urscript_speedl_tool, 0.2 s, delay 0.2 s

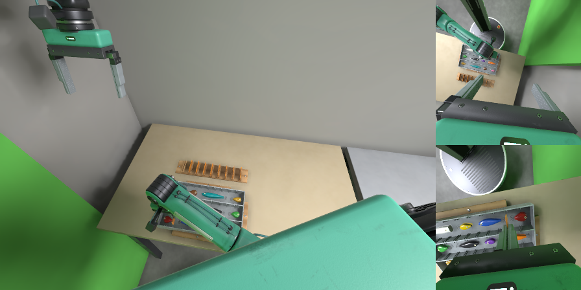R -164 742 268, 0 100 0, -99 0 16, 1. L -281 268 385, -5 96 -27, -100 -2 9, 110. Base. Head -19 50. Camera 1648, 0 77 64, 100 0 0

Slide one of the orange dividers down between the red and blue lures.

speedl(in_tool([0.000, 0.000, 0.000, 0.00, 0.00, 0.00]), a=5) # right
rq_move(254) # right
speedl(in_tool([0.000, 0.000, 0.000, 0.00, 0.00, 0.00]), a=5) # left
rq_move(0) # left
set_base([0.000, 0.000, 0.00])
set_head([0.00, 0.00])
